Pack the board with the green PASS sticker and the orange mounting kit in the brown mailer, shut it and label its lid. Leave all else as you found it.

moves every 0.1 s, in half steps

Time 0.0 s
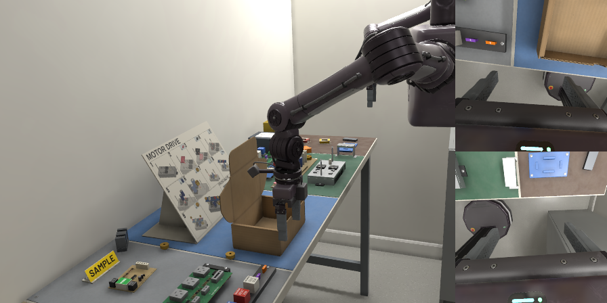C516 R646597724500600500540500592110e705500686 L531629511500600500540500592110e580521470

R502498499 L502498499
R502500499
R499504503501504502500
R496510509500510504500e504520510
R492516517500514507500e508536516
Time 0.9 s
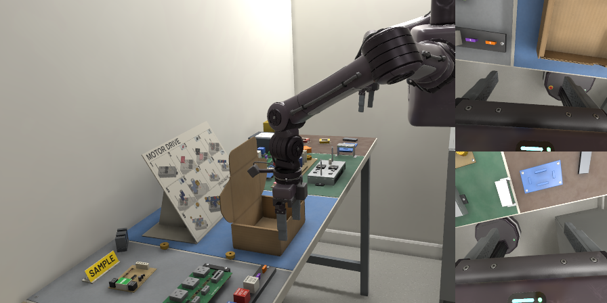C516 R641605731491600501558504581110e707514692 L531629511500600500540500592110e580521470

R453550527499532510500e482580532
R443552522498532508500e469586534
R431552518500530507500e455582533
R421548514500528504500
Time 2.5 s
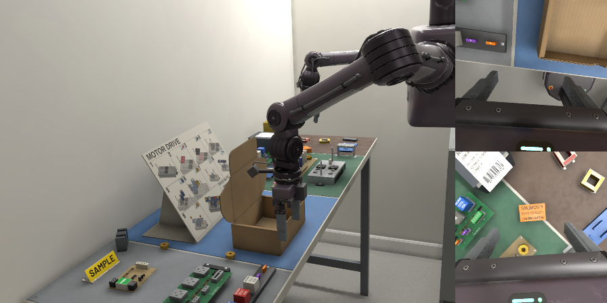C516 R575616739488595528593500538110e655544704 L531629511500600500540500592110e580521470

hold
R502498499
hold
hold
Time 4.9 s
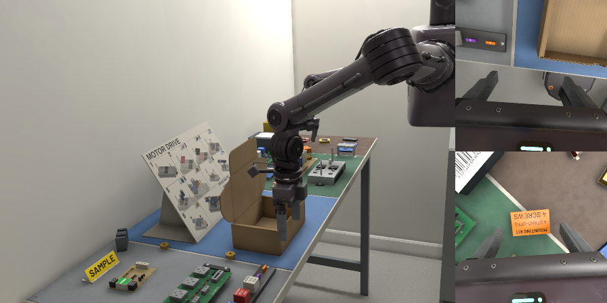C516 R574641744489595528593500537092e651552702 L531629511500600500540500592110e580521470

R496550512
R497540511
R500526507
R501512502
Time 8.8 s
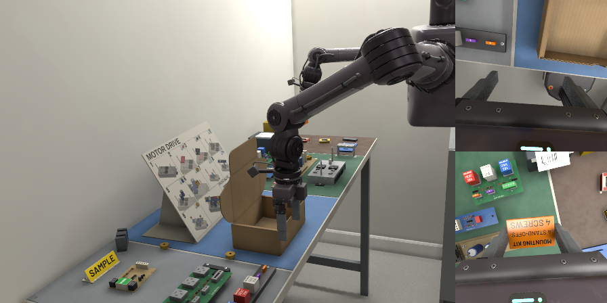C516 R568611725474595517555500583074e659542705 L531629511500600500540500592110e580521470

R492498453498464501500
R492498453498464501500
R492496453500464500500
R492496453500464500500
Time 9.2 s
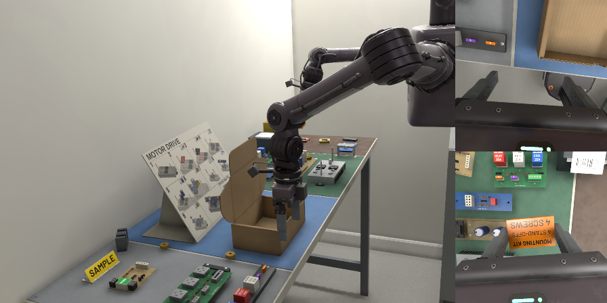C516 R566611714470595509530500595074e660543705 L531629511500600500540500592110e580521470

R494498452500464500500
R494498452500464500500e490494499
R494496452500464500500 L503496498
R493496455500464500500 L508478497
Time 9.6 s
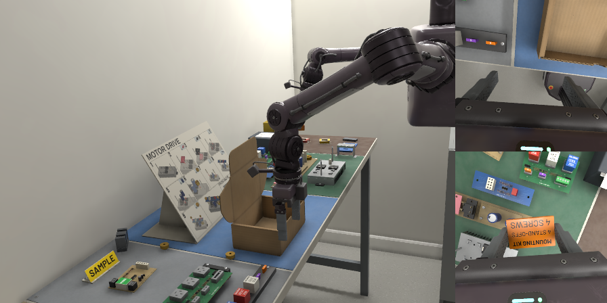C516 R564610704469595501502500600074e659542705 L531629511500600500540500592110e580521470

R495496454500464500500 L511456495
R494496452500464500500 L514434491500502500500
R495496454500464500500 L515422486500506500500
R496496460498470501500 L514430482500510500500
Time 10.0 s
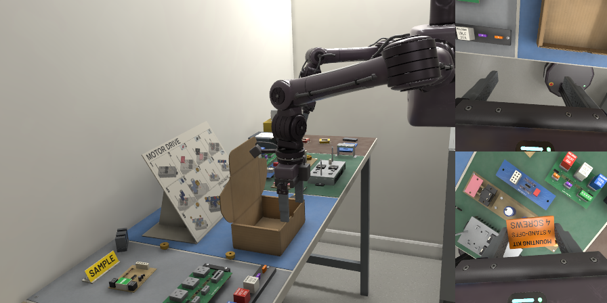C516 R562610694470595492475500597074e657542705 L533614509500600500543500590110e587525464

R497498469500476500500 L513446480500512500500e523524483
R498498471500478500500 L512454478500514500500e520494490
R497498464500474500500 L512450474500518500500e522444498
R496498460500468500500e476482496 L516440466501522502500e535408504
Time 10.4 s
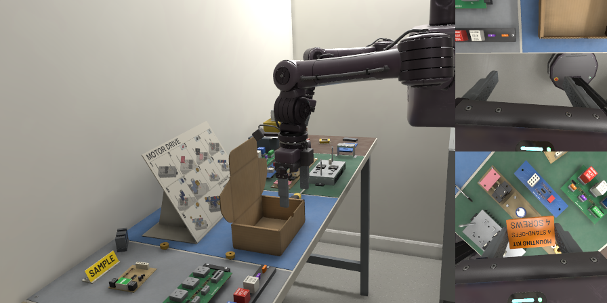C516 R561610686472595487456500590074e654542704 L535604504500600501554499584110e593523461

R497496457500464500500e473480495 L522434463501526502500e542400511
R497494457500464500500e472490494 L520436464500526500500e541408517
R498498463500472500500e474494493 L515446472500522500500e531424523
R497498473500480500500e481492496 L509460480501516502500e524442523
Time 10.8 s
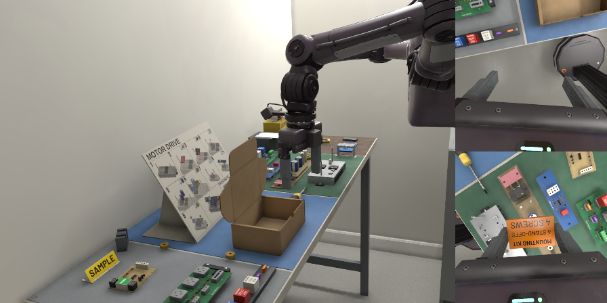C516 R560609678476595481436500577074e649539703 L538591497499600502568499573110e603502465

R500498486498488501500e488494496 L504476488500510500500e511468514
R501498497 L504490495e499490506
hold
hold
hold
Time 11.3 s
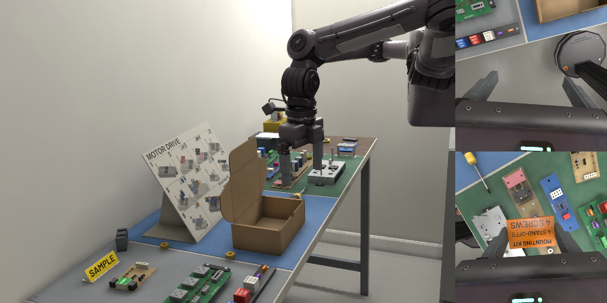C516 R559609677477595479433500575074e648538703 L538589496499600502570499571110e605498466

hold
hold
L504498500
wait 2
L504498500
B500503499
B500509497
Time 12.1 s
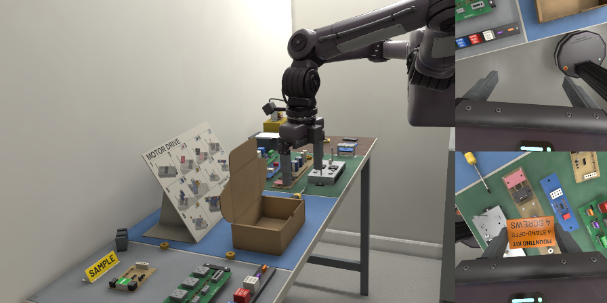C516 R559609677477595479433500575074e648538703 L538589496499600502570499571110e605498466

B501516494
R500496496502500499500 B501523491
B501530489
R500498493 B501537486
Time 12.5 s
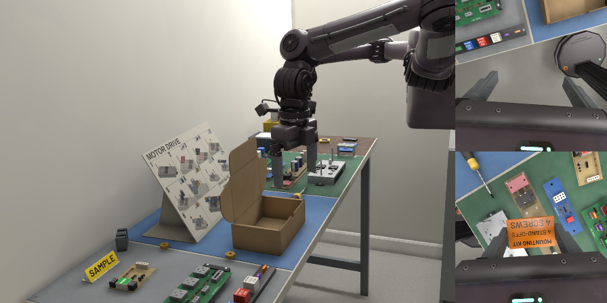C516 R558609671476595480435500576074e647538694 L532589491499600501572500569110e598498459

B502542484
B502547482
B502551481
B502554480
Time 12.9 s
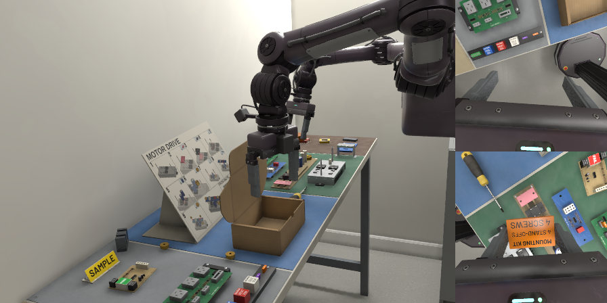C516 R555609659475595481439500579074e645538676 L521589481499600501575499566110e583498444

B503557479
B503559478
B503560478
B503560478
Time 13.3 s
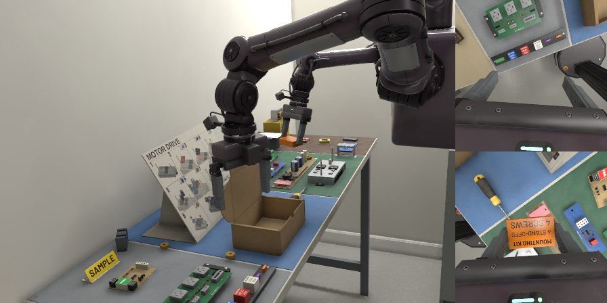C516 R548609641474595483445500584074e640538654 L501589466500600502580499560110e563498426

R503498501 B503559478
B502557478
B502555479
B502551480
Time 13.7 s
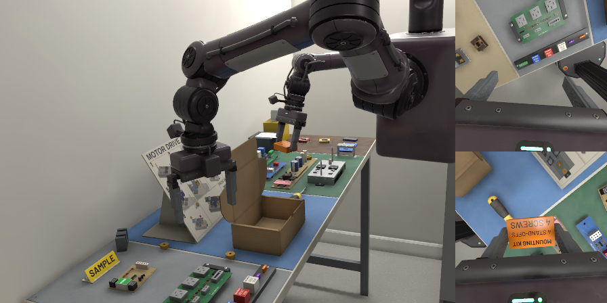C516 R541609626473595485451500587074e634538632 L482589454500600502584499554110e541498410

B502547482
B502542484
B502536487
B501530489
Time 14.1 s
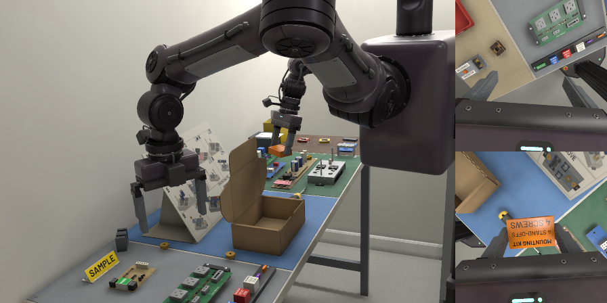C516 R536609615473595487455500590074e629538617 L468589446500600502587499550110e525498400

L507496503 B500524491
B500517493
B501510496
hold
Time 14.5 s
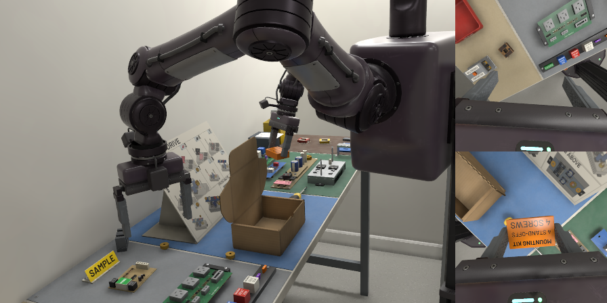C516 R533609610472595487457500591074e626538610 L462589443500600502588499548110e518498395

hold
hold
hold
hold
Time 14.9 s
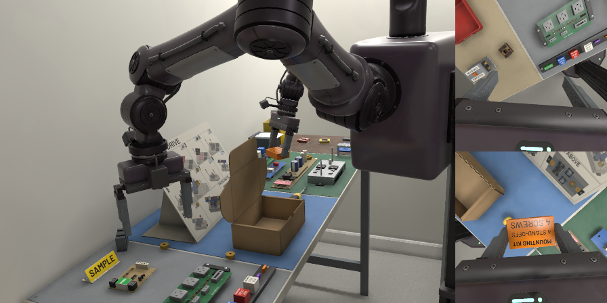C516 R534609611472595487457500591074e626538610 L462589444500600502588499548110e518498396

hold
hold
hold
hold
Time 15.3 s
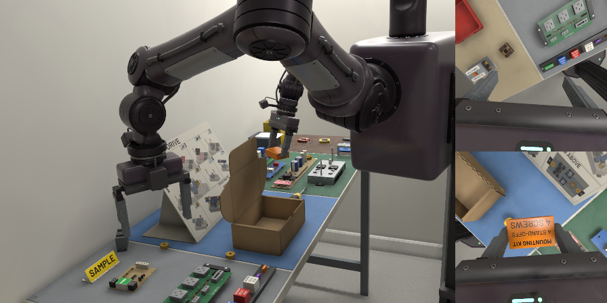C516 R533609610472595487457500590074e626538610 L462589443500600502588499548110e518498395

hold
hold
L501502497503500501500
L494508494506498499500e493518493
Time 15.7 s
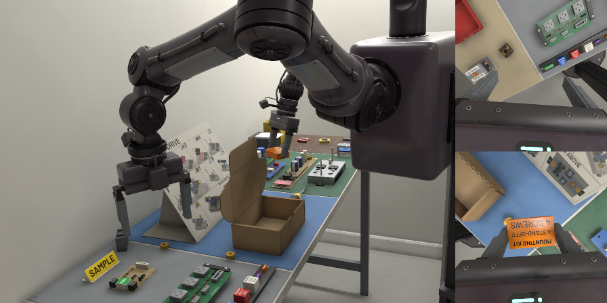C516 R533609610472595487457500590074e626538610 L462589443500600502588499548110e518498395

L490516492511498498500e488532489
L486522492512498497500e488540481
L485530495515498498500e486550481
L485540498518498496500e484560482
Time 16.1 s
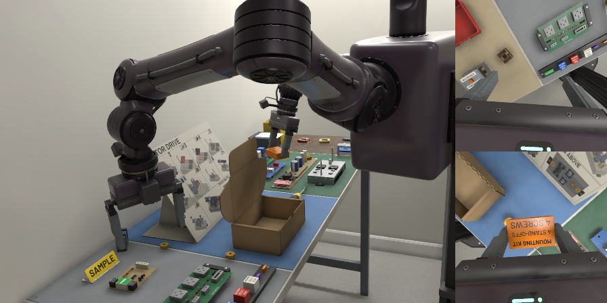C516 R533609610472595487457500590074e626538610 L458594442502599512587492549110e516507391

L483550503520500494500e477572486
L484560512519504493500e470578493
L485568521517508494500e465582501
L488574534517510494500e461588510
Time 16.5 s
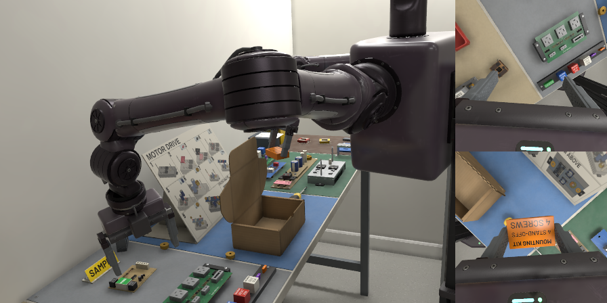C516 R533609610472595487457500590074e626538610 L454608444508596526587480545110e511523389

L489574547517514494500e456584523
L491574560514520496500
L491572569511526498500
L490564575507528500500e441560561
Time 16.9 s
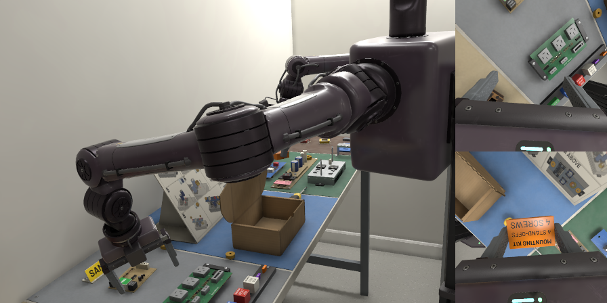C516 R533609610472595487457500590074e626538610 L451625457517592535592472528110e501540396

L487554577504532502500e442542574
L479540579500536507500e438528586
L476530574495536510500e449516589
L469514564492534514500e454506585
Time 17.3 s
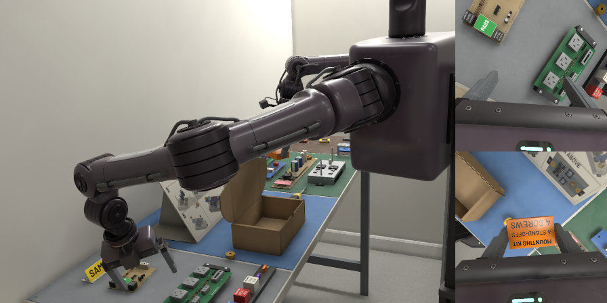C516 R533609610472595487457500591074e626538610 L446635474522593530597476504110e489546413

L465502557492534517500e461492584
L457488548488532519500e466482585
L455476540488530519500e473474581
L454470531488526519500e479472572
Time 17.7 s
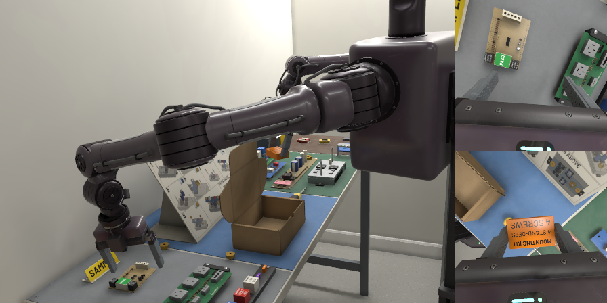C516 R533609610472595487457500591074e626538610 L438634484517597519598486483110e482542430

L454466524488522519500e484474564
L460466518490518518500e491476553
L468468513492514514500e492476543
L478476509493510511500
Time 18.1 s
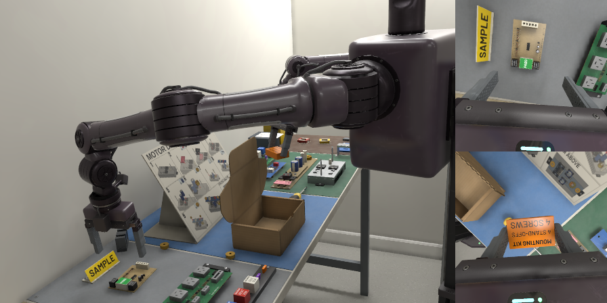C516 R533609610472595487457500590074e626537610 L427626490505599509594498467110e480536440

L486484504
L496490500
L502498499498500501500
L504498500
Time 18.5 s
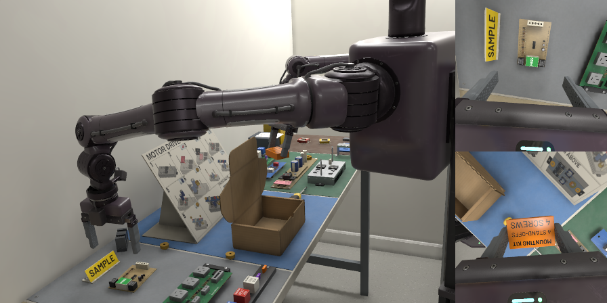C516 R533609610472595487457500590074e626538610 L424624490503600506594500465110e480535442

hold
hold
hold
L506522499502500499497
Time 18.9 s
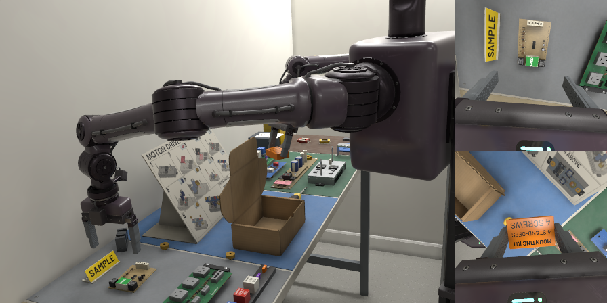C516 R533609610472595487457500590074e626538610 L425625491502600506594500465110e480535442

L506548499
L506568501
L506576501
L507574500501500502497
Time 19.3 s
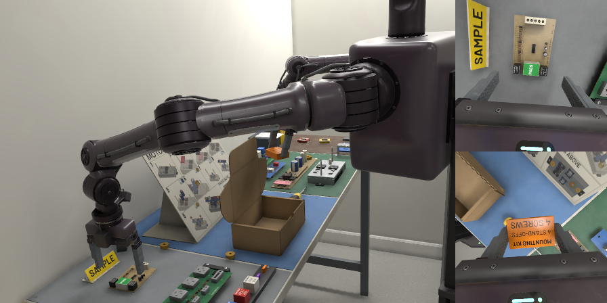C516 R533609610472595487457500590074e626538610 L425638491503600507594499465107e480542445

L507562503
L506544501501500502497
L506530501
L504514500500500500497
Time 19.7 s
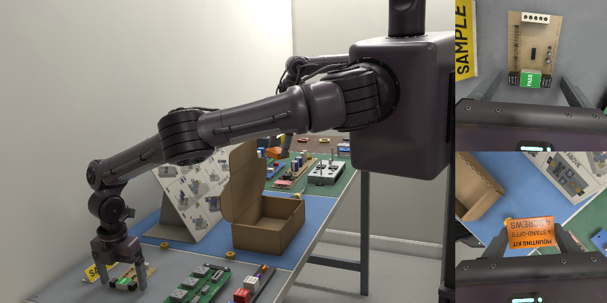C516 R533609610472595487457500590074e626538610 L426650491503600507593500464098e480548448

hold
L502498499500500500497
hold
L504498500500500500497
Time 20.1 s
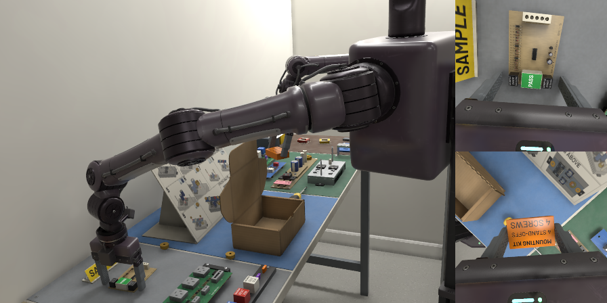C516 R533609610472595487457500590074e626538610 L426650492503600507593500464092e480548449

hold
L503496498500500500497
L503496498500500500494
L503498498500500500494
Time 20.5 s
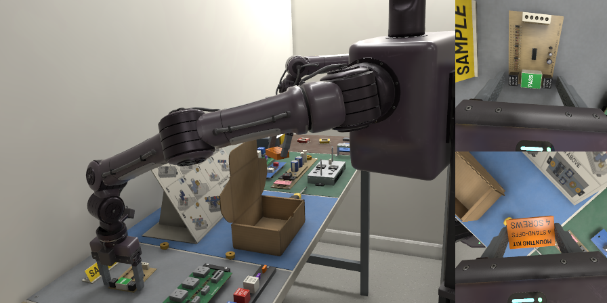C516 R533609610472595487457500590074e626538610 L426650492503600507593500464083e480548449

L503498498500500500494
L503498498500500500494
L504498500500500500494
L504498500498500501494
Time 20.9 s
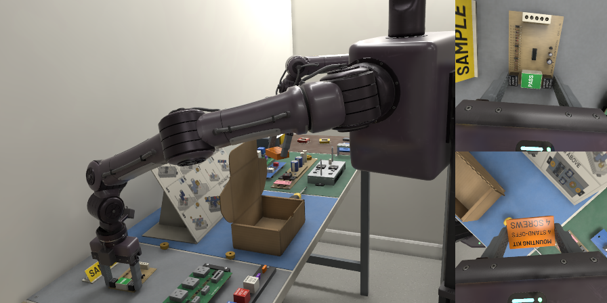C516 R533609610472595487457500590074e626538610 L426650492503600507593500464074e480548449

L503498498499500503494
L503498498501500502494
hold
hold
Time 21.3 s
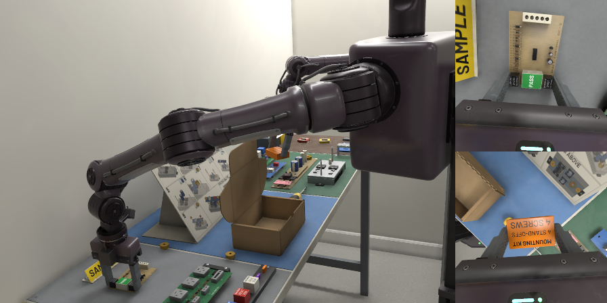C516 R533609610472595487457500590074e626538610 L426650491502600507593500464070e480548448

L504486500500500500494
L504466500
L503440498
L503416498
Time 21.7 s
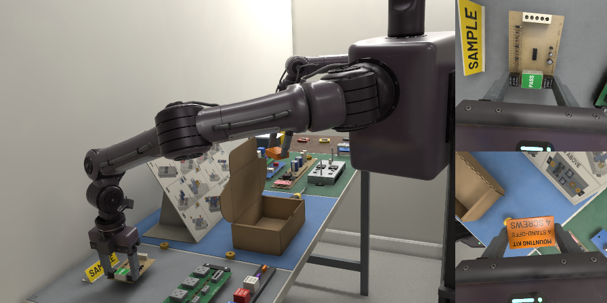C516 R533609610472595487457500590074e626538610 L426641492502600507593500464069e480545445

L506402499e497450488
L508398502
L514398510500496500500
L524404520499490498500e503446501
